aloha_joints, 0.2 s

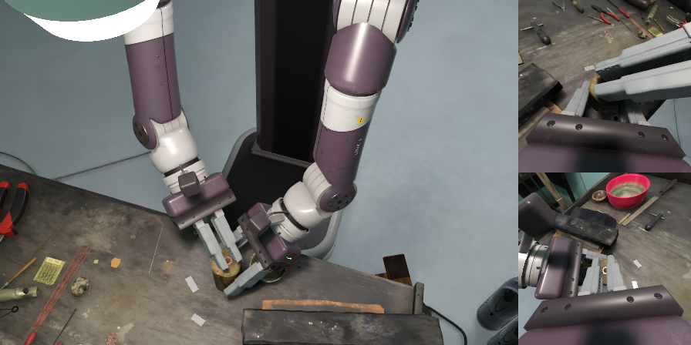R joints -16 54 65 41 133 39 18, 533 55 90, 50 62 -60, 78 -63 0, 13. L joints -2 66 58 43 -51 -43 -168, 535 52 35, 56 -56 -62, -71 -71 0, 51. Torso joints 819. Camera 824 207 791, -54 -18 -82, -32 95 -1
[-0.038, 1.145, 1.021, 0.755, -0.893, -0.755, -2.926, 0.54, -0.284, 0.940, 1.143, 0.717, 2.316, 0.673, 0.312, 0.14, 0.819]

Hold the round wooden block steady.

[-0.038, 1.145, 1.020, 0.756, -0.894, -0.755, -2.925, 0.48, -0.284, 0.940, 1.142, 0.718, 2.315, 0.673, 0.313, 0.25, 0.819]
